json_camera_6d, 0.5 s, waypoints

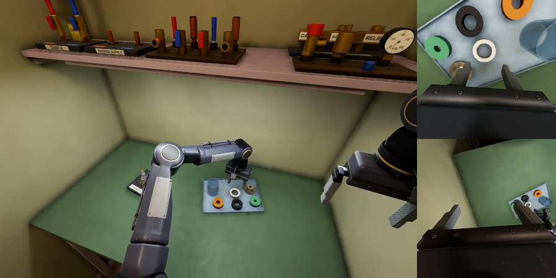R 307 141 351, 0 80 60, -91 -25 33, 110. L 137 220 847, 0 80 60, -87 -29 39, 63. Base. Camera 741, 0 -80 -60
{"right": {"position": [0.307, 0.141, 0.351], "rotation": [-0.411, 0.549, -0.728, -0.912, -0.247, 0.329], "gripper": 0.110}, "left": {"position": [0.137, 0.220, 0.847], "rotation": [-0.486, 0.528, -0.696, -0.874, -0.292, 0.388], "gripper": 0.063}, "base": [0.000, 0.000, 0.000]}

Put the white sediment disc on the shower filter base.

{"right": {"position": [0.307, 0.141, 0.351], "rotation": [-0.411, 0.550, -0.727, -0.912, -0.247, 0.329], "gripper": 0.110}, "left": {"position": [0.131, 0.242, 0.828], "rotation": [-0.486, 0.529, -0.696, -0.874, -0.292, 0.388], "gripper": 0.063}, "base": [0.000, 0.000, 0.000]}
